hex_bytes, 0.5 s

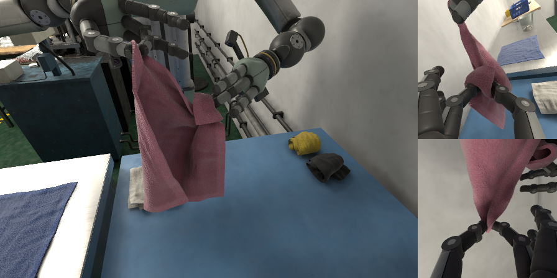R -107 82 310, 60 22 -77, 78 1 62, 0, tips 0 -8 145, 23 78 145, 0 10 148, -23 78 145. L -4 206 363, -76 26 -60, -39 55 73, 1, tips 0 11 146, 23 -78 145, 0 -8 148, -23 -83 143. Base. Camera 1378, -1 62 78, 100 2 0

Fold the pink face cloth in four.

7C981080A83E7E4656FFF8008008008008008008008008008008008007F581982781E7DE7F4FFF800800800800800800800800800800800800800800800
